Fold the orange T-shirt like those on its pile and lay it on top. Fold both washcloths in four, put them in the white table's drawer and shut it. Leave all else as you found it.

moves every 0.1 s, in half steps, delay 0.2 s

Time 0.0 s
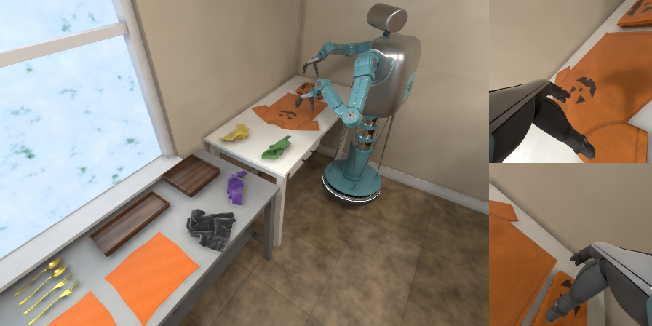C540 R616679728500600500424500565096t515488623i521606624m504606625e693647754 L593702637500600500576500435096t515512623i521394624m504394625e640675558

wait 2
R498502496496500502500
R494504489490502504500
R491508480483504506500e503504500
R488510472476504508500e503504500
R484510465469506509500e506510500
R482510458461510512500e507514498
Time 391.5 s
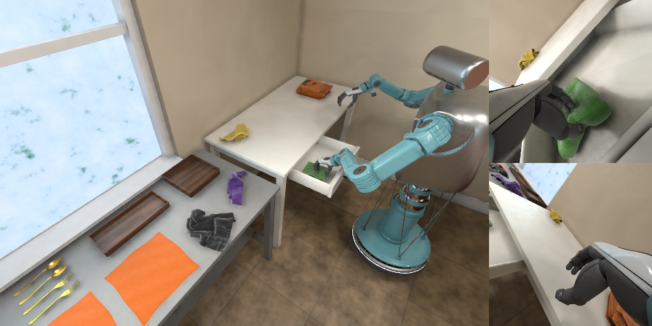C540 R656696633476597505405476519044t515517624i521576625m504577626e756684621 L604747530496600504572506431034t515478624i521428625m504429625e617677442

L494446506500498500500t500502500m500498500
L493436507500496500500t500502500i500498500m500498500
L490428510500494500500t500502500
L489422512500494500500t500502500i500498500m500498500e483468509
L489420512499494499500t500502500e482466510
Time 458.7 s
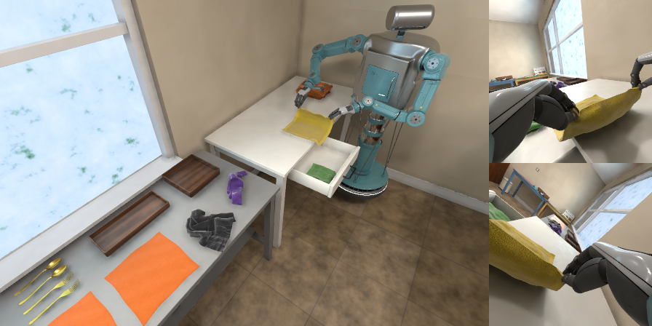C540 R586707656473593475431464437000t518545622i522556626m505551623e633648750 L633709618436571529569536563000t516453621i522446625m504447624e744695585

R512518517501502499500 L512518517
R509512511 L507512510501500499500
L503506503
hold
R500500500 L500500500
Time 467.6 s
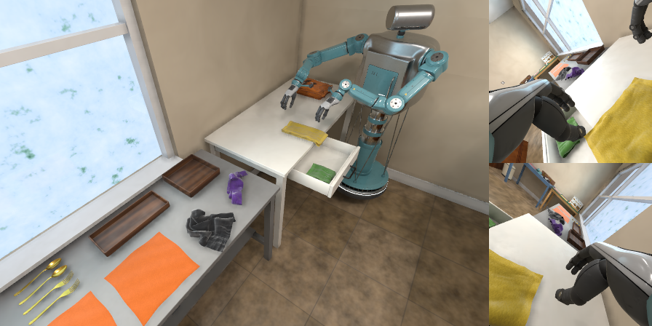C540 R563694630485598487426481435044t515517624i522576625m504576625e618649718 L607693590479598494574520565044t515483625i521423626m504423625e700668575

B503546446
B504552437
B505557431
B505559428
B505560427
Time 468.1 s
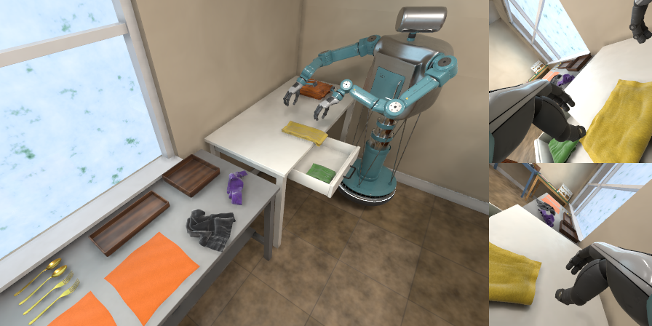C540 R570693642483598490416480450044t515517624i522576625m504576625e641649719 L606693594478598498584520550044t515483625i521423626m504423625e695668563

B506559429
B505555433
R499502499500500500500 B504550439
B503542448
B503533459
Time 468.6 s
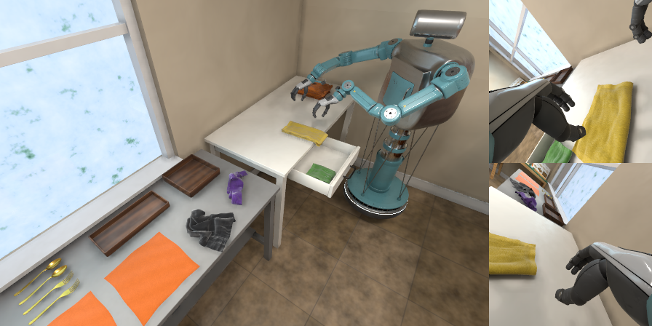C540 R585693656481598495405480475044t515517624i522576625m504576625e674649711 L607693601478598504595520525044t515483625i521423626m504423625e683668547

B502524471
B500513484
B500505493
B503508491
B506518480
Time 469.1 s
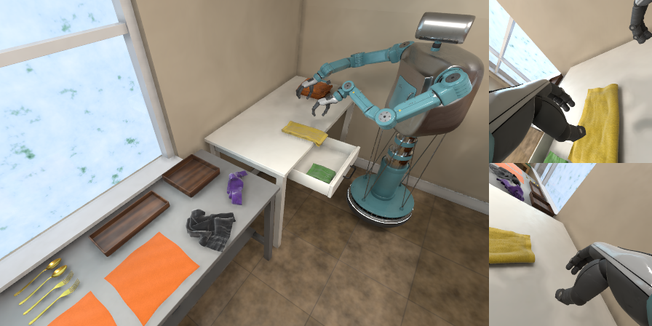C540 R594694662480598498403480489044t515517624i522576625m504576625e690649704 L608694604479598507597520512044t515483625i521423626m504423625e676668540

B510529467
B514539456
B517547447
B520552440
B522556435
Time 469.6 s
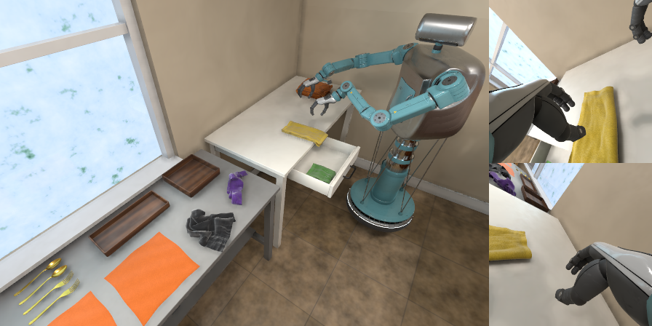C540 R597693666480598499402480498044t515517624i522576625m504576625e696649698 L605693606480598509598520502044t515483625i521423626m504423625e667668536

B523560431
B523561430
B523559431
B523557433
B521553438
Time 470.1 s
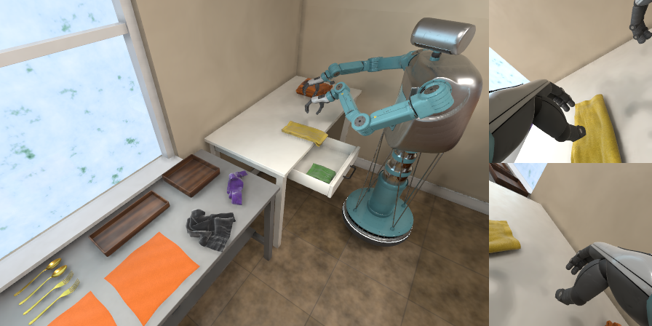C540 R606693671481598505405480523044t515517624i522576625m504576625e710649677 L599693612483598514595520477044t515483625i521423626m504423625e641668528

B518547445
B515540454
B511531464
B508522474
B504512486
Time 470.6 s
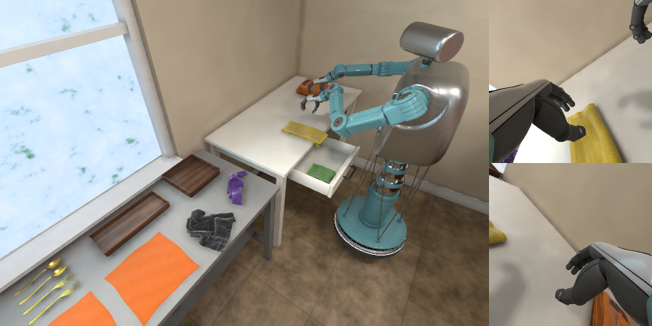C540 R615693674482598509412480544044t515517624i522576625m504576625e718649657 L594693618487598518588520456044t515483625i521423626m504423625e616668527

hold
hold
B500500500
R500510500e498524496 L500510500e517524502
R499528499e497556492 L497528500e534556505
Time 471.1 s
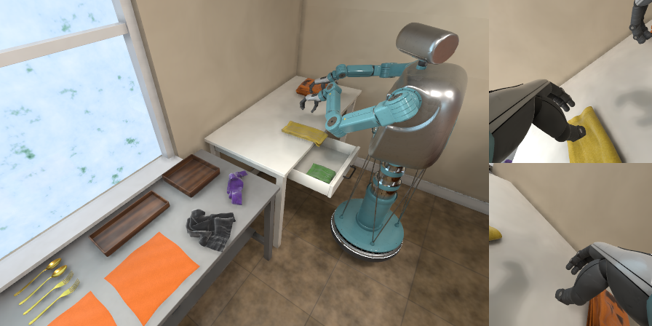C540 R617693675483598510415480548044t515517624i522576625m504576625e719649652 L594693620487598518585520452044t515483625i521423626m504423625e611668528

R500546500e496576490 L500546500e543576507
R500554503e496580490 L501552501e545578507
R499550501e496576490 L500550500500500500500e540572508
R500544500500500500500e496568493 L500544500e533564509
R501540499e496566493 L500540500e536562512
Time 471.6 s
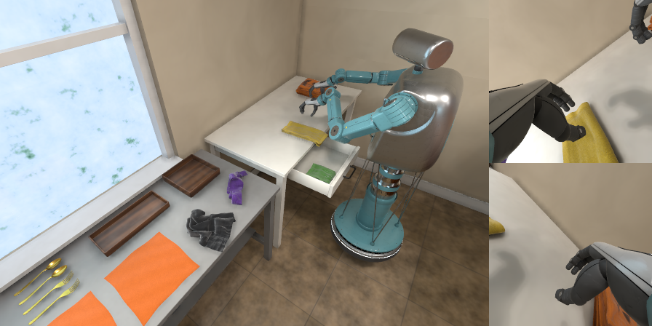C540 R617702675483598509415481548044t515517624i522576625m504576625e718663650 L594702620488598518585519452044t515483625i521423626m504423625e619682529

R500530500e496564496 L500530500e539558515
Re494552494 Le537544516
hold
hold
hold
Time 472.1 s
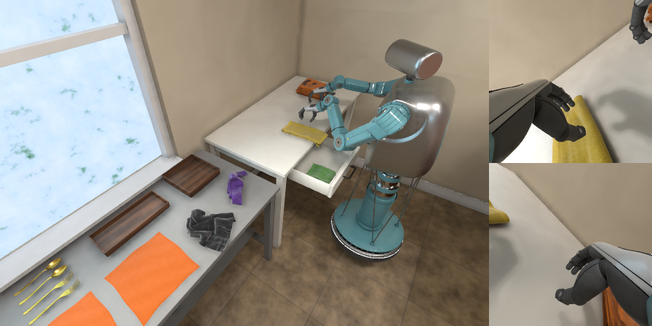C540 R617711675483598509415481548044t515517624i522576625m504576625e717680648 L594711620488598518585519452044t515483625i521423626m504423625e629698532

hold
R500502492501498501500t500499500i500501500m500501500 L498502490500502503500
R499498477t500497500i500503500m500503500 L501498476500506506500t500501500i500499500m500499500e488514472
R499496460502494504500 L502494458502510510500e466520451
R497494445503492508500 L500490445503514511500t500502500i500499500m500499500e446520432
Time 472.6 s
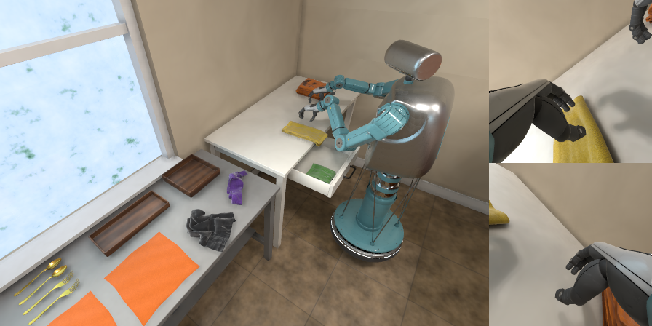C540 R617711675482598510414480548044t515517624i522577625m504577625e717681648 L594711619487597518585520451044t515483625i521423626m504423625e629698532

R498492429504490510500t500498500i500502500m500502500 L501490432503518514500i500499500e434516415
R498490418504488510500t500497500i500502500m500502500 L504490424503520517500i500499500m500499500e444516405
R501492409504488510500i500502500m500502500 L509492421503520517500e465518403
R502492405505486513500t500498500i499502500m500502500 L512492423506520517500t500501500i500499500m500499500e479516403
R503492407506486514500t500498500i499502500m500502500 L517494433507520515500
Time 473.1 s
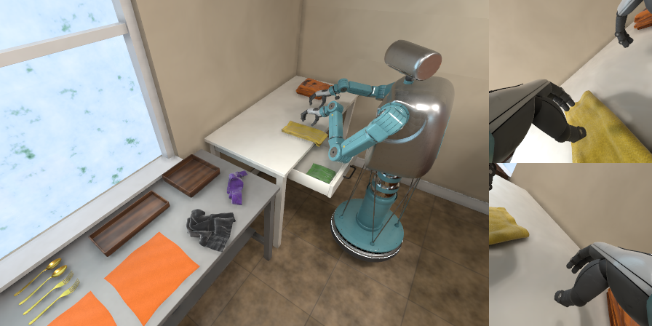C540 R616709659475596511413472540052t515514624i522580625m504580625e721684646 L594708604478595523574532441047t515485625i521422626m504422625e617703513

R505494408506488514500t500498500i500502500m500502500 L520498444507518513500t500502500i500498500m500498500
R511496413505490513500t500497500i500502500m500502500 L526504456509514511500
R515498420503490514500i500502500m500502500 L532512461510514512500t500502500i500498500
R521508423505492515500 L536522462513514512500
R526518423506492517500t500499500i500502500m500502500 L536530460514514511500t500502500i500498500m500498500
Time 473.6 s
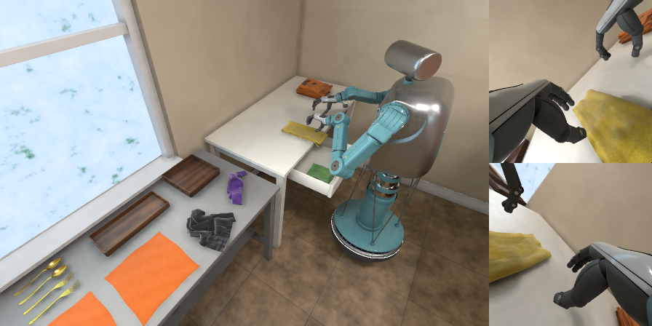C540 R617707634462592513413460529058t515510624i521583625m504583625e725692639 L598707588470589534558545433051t515486625i521420625m504420625e614706489

R533528421506492520500m500501500 L536536460517514511500i500499500e523492409
R538538420505492524500t500499500m500501500 L536540462517514511500t500502500i500498500e526486414
R539546418505494524500 L537542464516514510500i500499500
R542550421505494524500t500499500i500501500m500501500 L533540465516512510500t500502500i500498500m500498500
R539548430505494521500 L528538471514510508500
